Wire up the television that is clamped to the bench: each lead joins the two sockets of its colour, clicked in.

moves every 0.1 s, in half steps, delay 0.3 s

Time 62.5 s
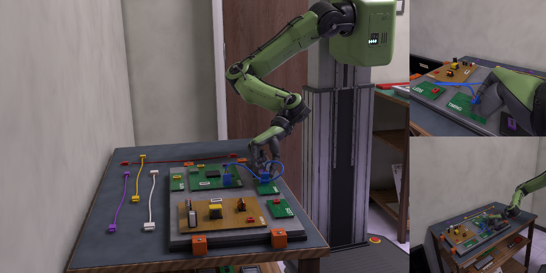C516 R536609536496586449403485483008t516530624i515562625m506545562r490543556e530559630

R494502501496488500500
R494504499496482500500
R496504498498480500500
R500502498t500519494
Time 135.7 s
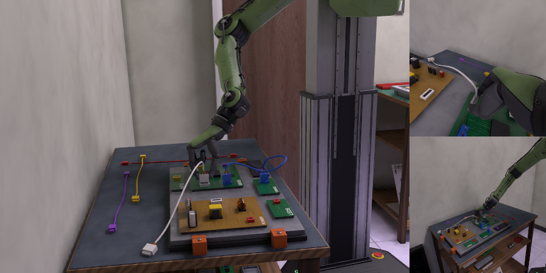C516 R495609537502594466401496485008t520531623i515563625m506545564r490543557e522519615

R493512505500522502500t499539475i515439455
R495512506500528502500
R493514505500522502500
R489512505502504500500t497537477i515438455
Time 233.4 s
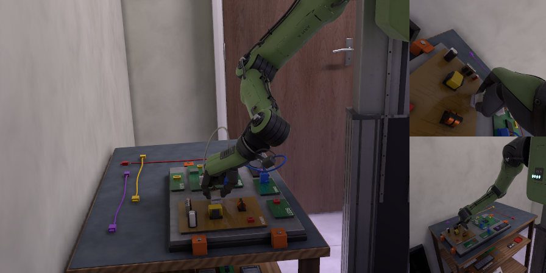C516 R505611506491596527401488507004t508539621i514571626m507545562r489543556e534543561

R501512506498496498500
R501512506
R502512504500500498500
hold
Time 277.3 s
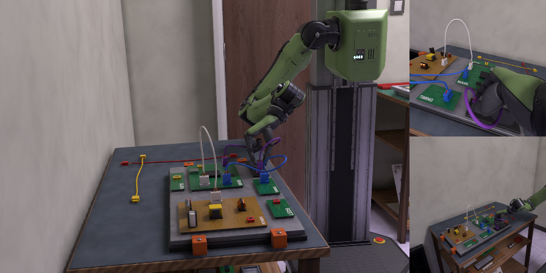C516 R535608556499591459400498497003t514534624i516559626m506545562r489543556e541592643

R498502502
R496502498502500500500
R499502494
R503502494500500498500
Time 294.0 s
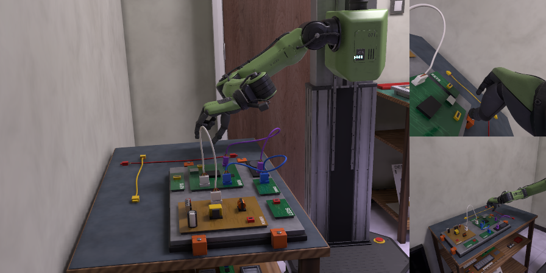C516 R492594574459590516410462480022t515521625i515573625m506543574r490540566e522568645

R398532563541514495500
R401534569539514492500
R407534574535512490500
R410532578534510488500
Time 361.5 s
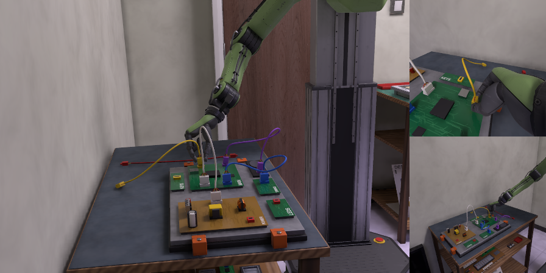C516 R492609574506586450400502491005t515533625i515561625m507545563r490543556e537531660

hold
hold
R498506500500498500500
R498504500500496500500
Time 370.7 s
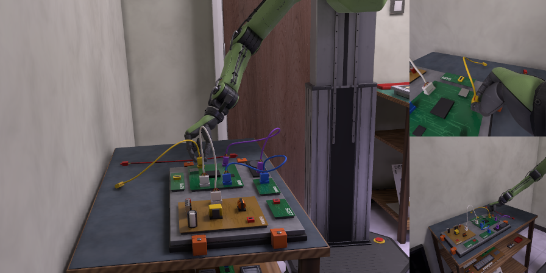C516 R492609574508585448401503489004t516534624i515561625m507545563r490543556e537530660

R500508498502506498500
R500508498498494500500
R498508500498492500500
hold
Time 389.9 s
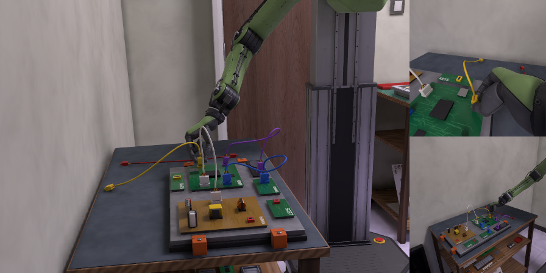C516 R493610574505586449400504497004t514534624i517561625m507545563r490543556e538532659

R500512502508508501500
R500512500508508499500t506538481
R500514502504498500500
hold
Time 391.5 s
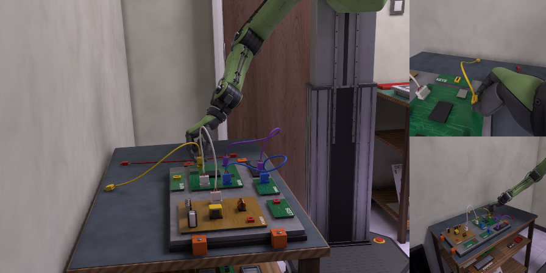C516 R492609574503587450400505502004t514534624i517561625m507545563r490543556e538532658

hold
hold
hold
hold
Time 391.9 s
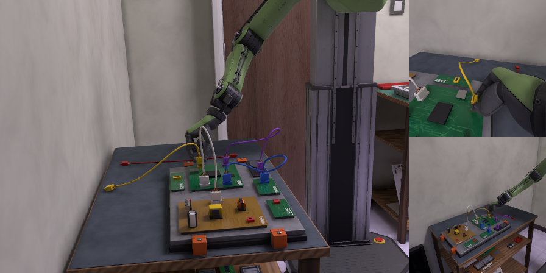C516 R492609574503587450400505503004t515534624i516561625m507545563r490543556e538532658

hold
R504500498
R506500497
hold
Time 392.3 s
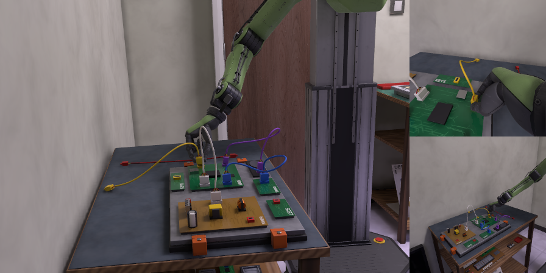C516 R492609574503587450400505503004t517534624i516561625m507545563r490543556e538532658

hold
hold
hold
R500500500498490502500
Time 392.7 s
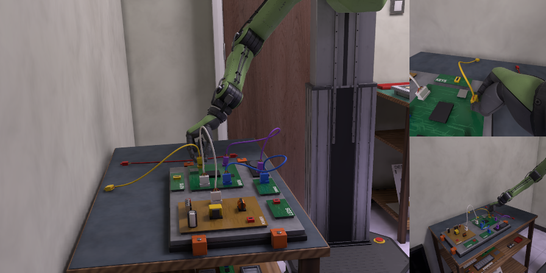C516 R492609574503587450400505503004t517534624i516561625m507545563r490543556e538532658

R498502502494482501500
R498504502496486502500
R498504502
R498504500
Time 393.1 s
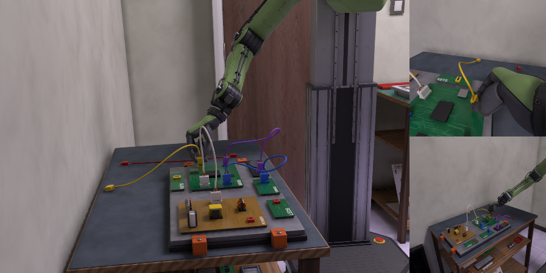C516 R493609574505586449400504496004t517534624i516561625m507545563r490543556e538531659

R498506500t503538480
R498506500498496500500
R498506500498494500500
R500506500502502500500
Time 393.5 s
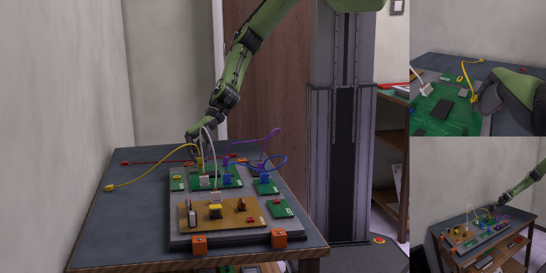C516 R492610574506586449400504494004t517534624i516561625m507545563r490543556e538531660

R502506498506510499500
R500508498502506498500
R498508500498496500500
hold
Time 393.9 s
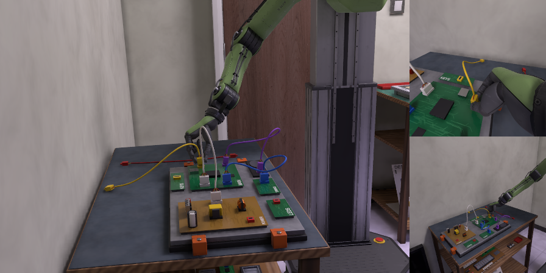C516 R492610574506586449400504494004t517534624i516561625m507545563r490543556e538531660

R498508502500496500500t502537482
hold
hold
hold
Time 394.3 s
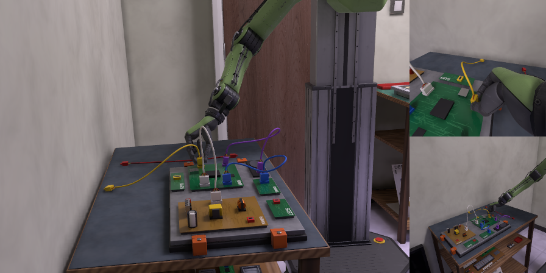C516 R492610574507585448400504492004t517534624i516561625m507545563r490543556e538531659

hold
R500508500502498500500
R500510500504494502500
R500510502504498502500
R500512502506506499500
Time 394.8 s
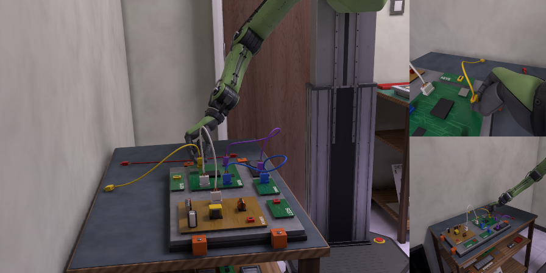C516 R492610574507585448400503492004t517534624i516561625m507545563r490543556e538531660

R500514502504504500500
R498514502504492502500
R498514504504494502500
R500516504506504499500
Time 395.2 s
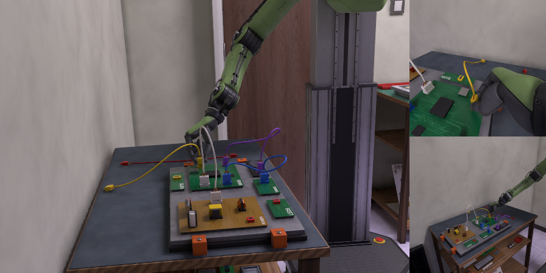C516 R492610574507586450400502491004t517534624i516561625m507545563r490543556e538531659

R500516504504506498500
R498516504502500498500
R498518504
hold
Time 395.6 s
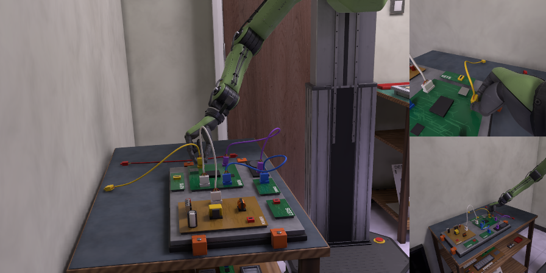C516 R492610574506587451401501489004t517534624i516561625m507545563r490543556e538531659

hold
Rt500537481i507464480
hold
Rt501540479i508462478
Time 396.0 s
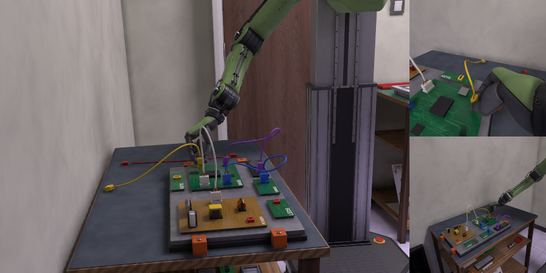C516 R492610574507587451401501489004t517534624i516561625m507545563r490543556e538531659

R498518504502498500500t501540478i507461477
R498520504
R498522504504502498500
R500522504506504499500t504541478
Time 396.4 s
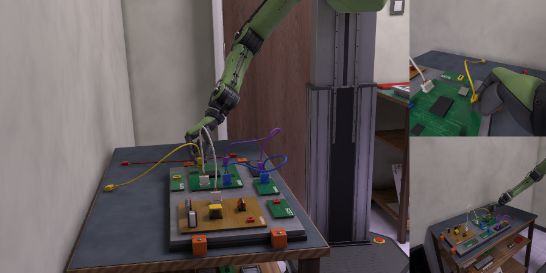C516 R492610574507587451401501489004t517534624i516561625m507545563r490543556e538531659

R498522504506500501500
R498524504506494501500
R498524504506498501500
R498524504506504499500
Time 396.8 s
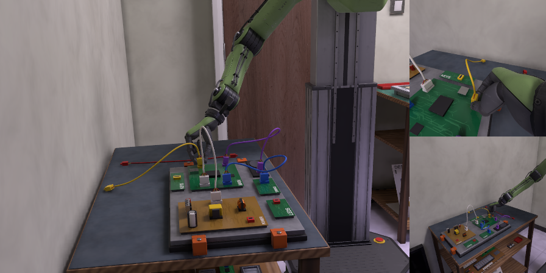C516 R493611574506587451401501489003t519536624i516563625m507545563r490543556e538532659

R498524504
hold
hold
R498522504508498501500
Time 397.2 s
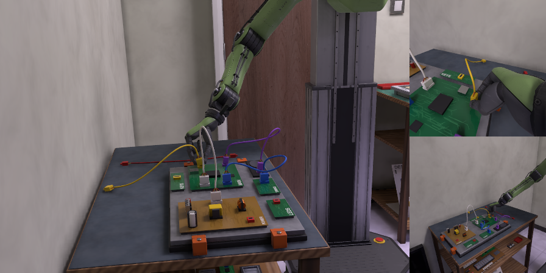C516 R493611575506588453401500487002t521537623i516564625m507545563r490543556e538532658

R500522504510496503500
R500522502512496503500
R500522502512496503500
R500524502512500501500
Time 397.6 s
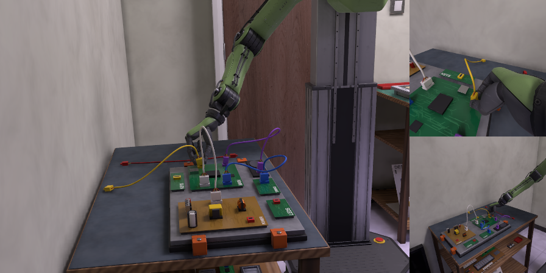C516 R493611575506588453401500487002t521538623i516564625m507545563r490543556e538532658

R500524504512504499500t499534480
R500524504510502501500
R498526504506496501500
R497526506504498498500
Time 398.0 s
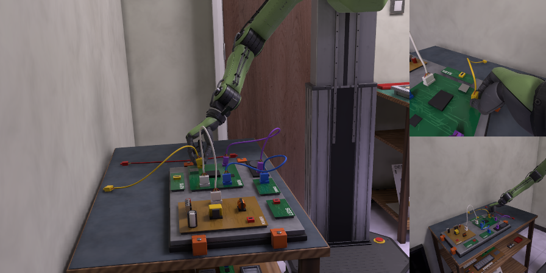C516 R493612575505591458401498484000t522540622i516566626m507545563r490543556e539532658

R495526506506502499500
hold
hold
R493524505491508491500
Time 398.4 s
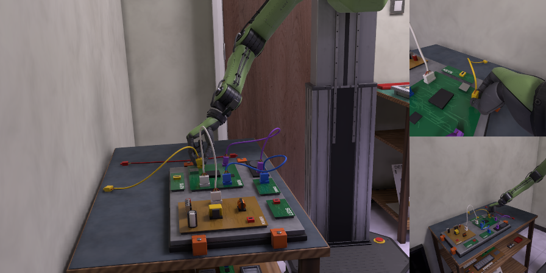C516 R494612575504592461402497482000t523542621i516567626m507545563r490543556e539533657

R489520507480514484500
R487516507478512483500
R488510503481510488500
R488508501489506491500
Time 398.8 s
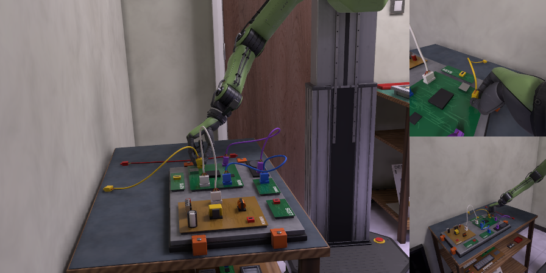C516 R494612574505591459401498484000t523542622i516567626m507545563r490543556e539532657

R488506499493506495500
R488506499496504498500
R488504499i508457477
R490504499500500500500
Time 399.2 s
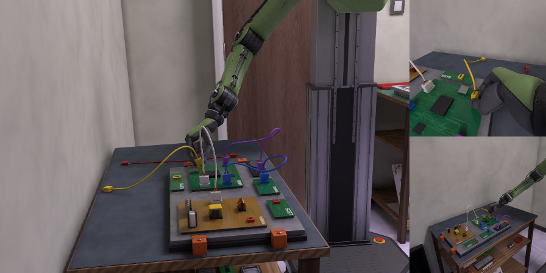C516 R493612575510583446401505489000t522540622i515566626m507545563r490543556e538532660

hold
hold
R492504497513498510500
R493504495524492517500
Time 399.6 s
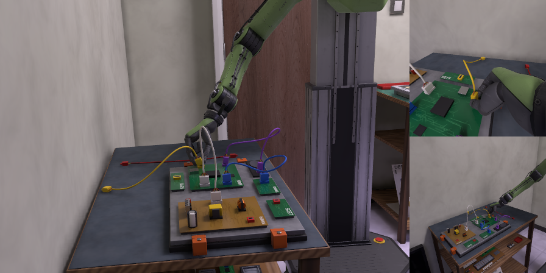C516 R493611575511582444401506489001t522539622i515565625m507545563r490543556e538531660

R494504495530488520500
R496506496532488520500
R496506496532488518500
R498508498530488516500
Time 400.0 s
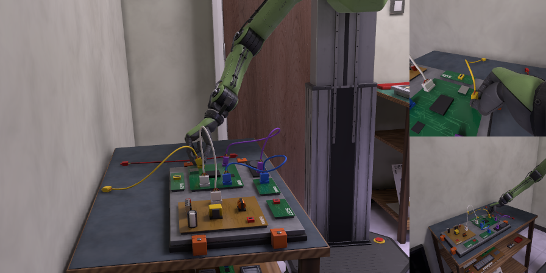C516 R493611574508586450401501487001t522539622i515565625m507545563r490543556e538532659

R498510500527490511500
R498510502521492508500
R498512504514496504500
R496512504508498501500
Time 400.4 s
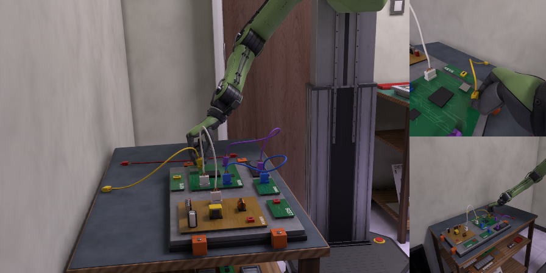C516 R493611574501595469403493477000t523540622i515565626m507545563r490543556e539532656

R495512506
hold
hold
hold
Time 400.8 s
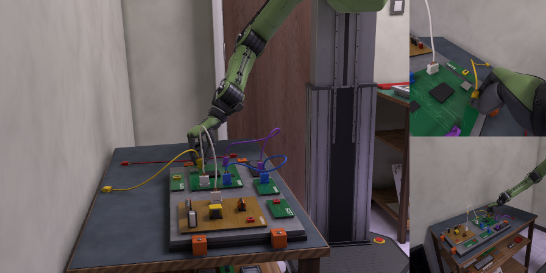C516 R493611574498598478405492471000t524541621i515566626m507545563r490543556e540533654

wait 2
R495512507500498500500
R495512509498494500500
R495512509498490500500t496532482i509455476
R495512511498490500500
R497514512498500498500
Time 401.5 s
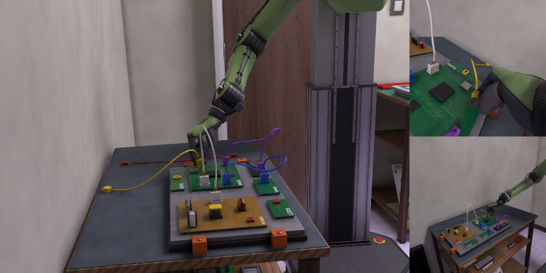C516 R493611574498597477405491470000t524542621i515566626m507545563r490543556e539533655

R495514509500510496500
R495514509500508496500
R495516509502500498500t494530482i509454475
hold
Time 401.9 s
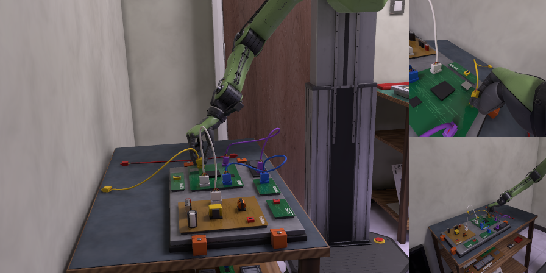C516 R493611575499596474406490467000t525543621i515567626m507545563r490543556e539532657

hold
R495514509t493528485i509457478
R495512509504504498500t491523489i507461482
R493510507504508498500t491520491i507464485
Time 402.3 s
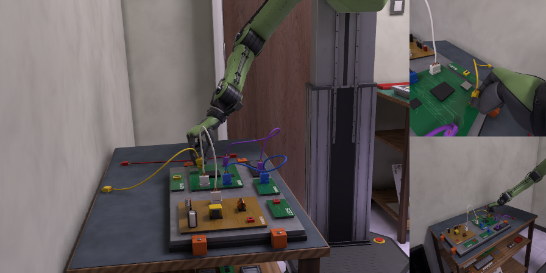C516 R493611575500596473406491467000t525543621i515567626m507545563r490543556e539532657

R493508507504510498500t490519492i506466487
R493510507504512498500t490519492i506469488
R493510507504512498500t490519492i505471489
Rt490519492i505473489
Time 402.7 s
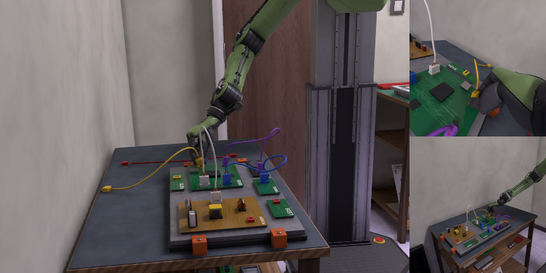C516 R493611575499596473405491470000t524540622i515566626m507545563r490543556e539532656

Rt490518492i504474490
Rt491519492i502475491
Rt492519492
Ri504476491
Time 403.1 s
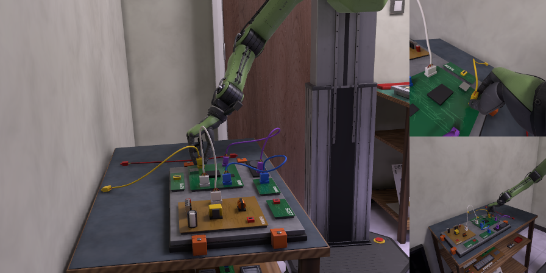C516 R493611575499597474404492475002t523538623i518565626m507545563r490543556e539532655

Ri502477491
hold
Rt494519492i504477492
hold
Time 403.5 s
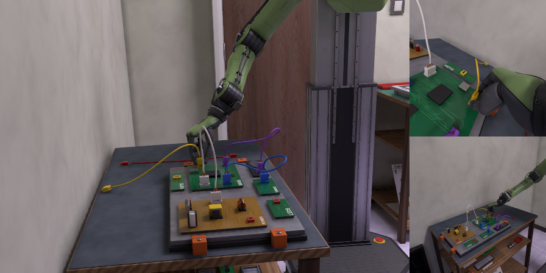C516 R493611575499597474404492475003t520537623i515564626m507545563r490543556e539533655

hold
R493510505506506499500
R494510503508510499500
R494510503508502501500
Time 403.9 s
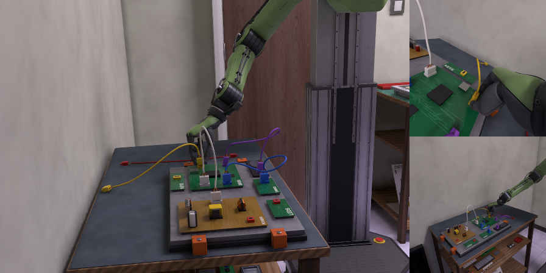C516 R493611574499597474404492475003t520537623i515564626m507545563r490543556e539533655

R492512503508492503500t496520492i504479492
R491512507508498501500
R489512507508510499500
R489512505506508499500
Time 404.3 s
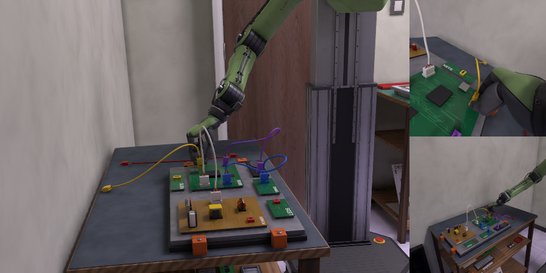C516 R493611574498597477403492476003t519536624i515563626m507545563r490543556e540533654

R491512505504496500500t496521492i502481494
hold
R491514507502502498500
hold
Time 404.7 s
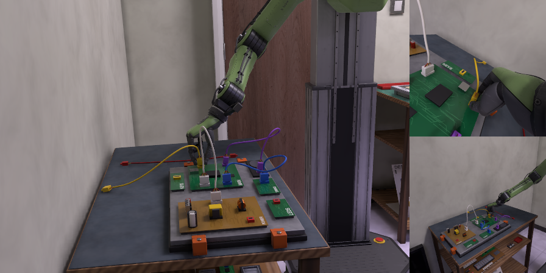C516 R493611574497598480403493478004t520535624i517563625m507545563r490543556e540533652

hold
hold
R491510507504498500500t497524490i503478492
R491508507t498526489i504476491
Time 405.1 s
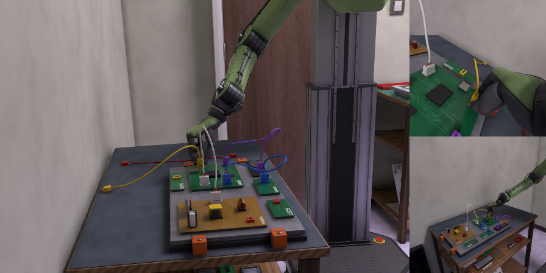C516 R493611574497598479403492477003t520535624i516563626m507545563r490543556e540533652

R489506507502506500500
R489504507502512498500t498527489
R489504505502504500500t497527488
R490504503502494502500
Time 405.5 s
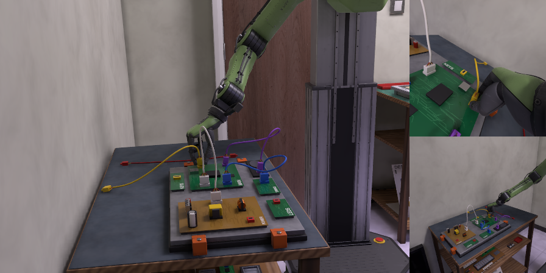C516 R493611574497598480403492476003t521535624i516563626m507545563r490543556e540533653

R489504505502498500500
R489504505502510498500
R492506503502508498500t498528488i501477491
R492506503502500500500
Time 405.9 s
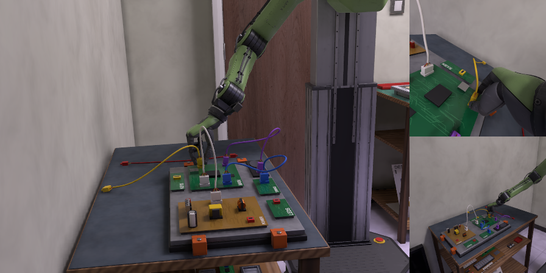C516 R492611574497598480403492477004t521535624i518562626m507545563r490543556e540533653

hold
R489506507502498500500
hold
hold
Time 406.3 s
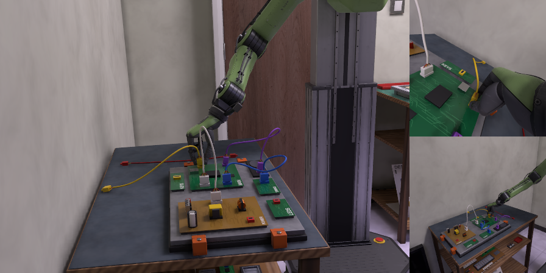C516 R492611574497598480402493480003t521535624i515562626m507545563r490543556e540533652

R491508507496494500500
R491508509490490499500
R491508509488500497500t500528487i504478491
R491508507491510493500
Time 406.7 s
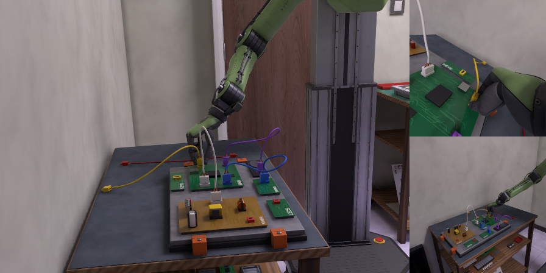C516 R492611574497598479403493478003t521535624i515562626m507545563r490543556e540533653

R493508507491502495500
R493508509488490499500
R491508507492492499500
R491508505498504498500
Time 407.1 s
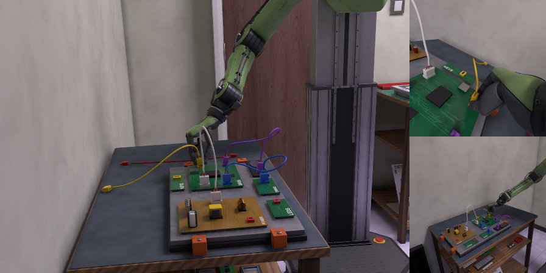C516 R493611574500596471403493478003t521536623i515563626m507545563r490543556e539532656

hold
hold
R494508503500496500500
R495510506500492502500
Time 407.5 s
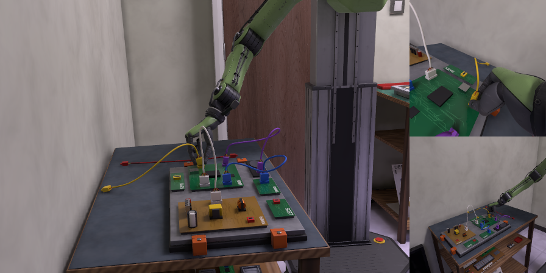C516 R493611575502594466403493475002t522537623i515564626m507545563r490543556e538532658

R495510506500488502500i504475491
R498512504502490502500
R498512504504502500500
R500514502506512497500
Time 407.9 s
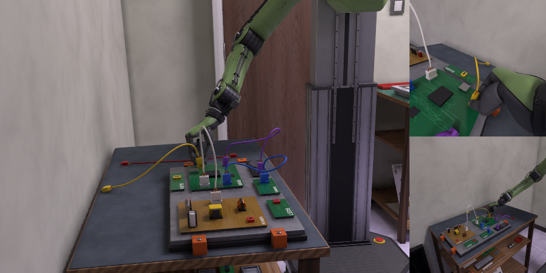C516 R493611575503594465404493472002t523538623i515564626m507545563r490543556e538531658

R498514502504508498500t497524489i505473490
R498514504502496500500
R496514504500494500500
hold
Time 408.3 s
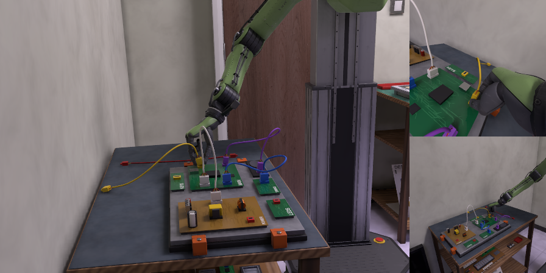C516 R493612575503594466404493473001t523539622i515565626m507545563r490543556e538532658

R498514502
hold
Rt496522490i504474490
R498512502506504501500t495520491i503476491
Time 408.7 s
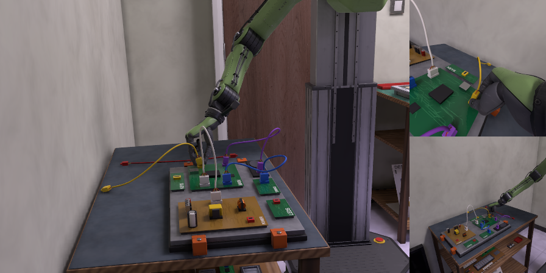C516 R493612575503594465405492470001t524539622i516565626m507545563r490543556e538532658

R496508500508508501500t495519492i502477492
R496506498510512501500t495518493i502478493
R496506500510514499500t495517493i503479493
R494506499508514499500i503480494
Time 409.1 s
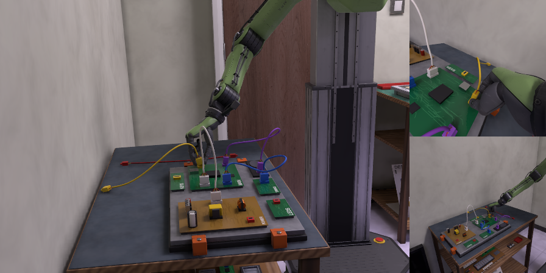C516 R493612575502594467404492472001t523539622i515565626m507545563r490543556e538532658

R492506501508510499500t496517494i503481494
R492506501506506501500
hold
hold
